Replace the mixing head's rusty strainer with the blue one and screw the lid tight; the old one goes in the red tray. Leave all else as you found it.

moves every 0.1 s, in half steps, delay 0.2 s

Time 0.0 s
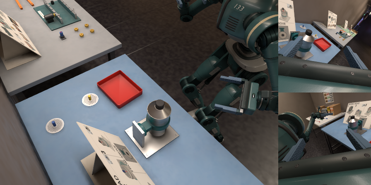C550 R566646518514507401401507486110e580708601 L573662390406506534531473591110e664708413

hold
B503500502
B511499507
B523497515
B535495522
B545495528
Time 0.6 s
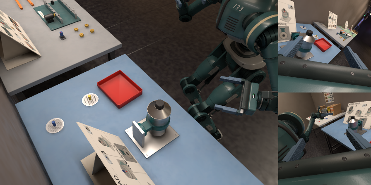C550 R564646517515507401401506485110e578708600 L572662389406506533530473592110e663708413

B553494534
B560494538
B565493542
B567494543
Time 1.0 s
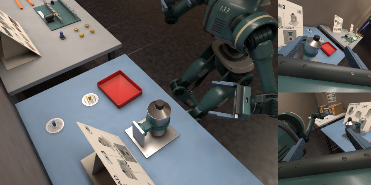C550 R544646508524507403403506476110e554708593 L563662381403506525522473594110e653708413

B568493544
B567494543
B563494540
B557494536
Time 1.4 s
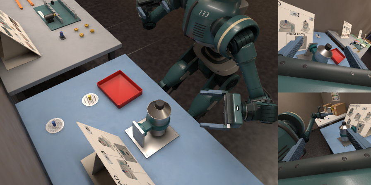C550 R517646492536507407407507464110e516708578 L552662369401506512510473596110e637708412

B550494532
B540495527
B531497520
B519498512
